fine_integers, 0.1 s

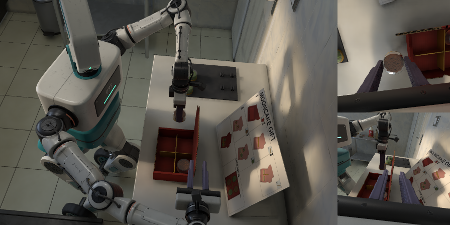R 554 -180 275, -25 93 -26, 97 26 0, 30. L 397 130 103, 4 2 -100, 26 -96 -1, 56. Base. Camera 613 -734 1256, -18 58 -79, 94 34 4
55395,-17963,27481,-11762,-15325,-9034,2997,39708,13048,10314,-30961,-4138,-635,5623,0,0,0

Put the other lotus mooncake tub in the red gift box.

55417,-17997,27488,-11759,-15323,-9040,2997,39279,7551,10172,-31036,-4141,-625,5140,-1,0,2
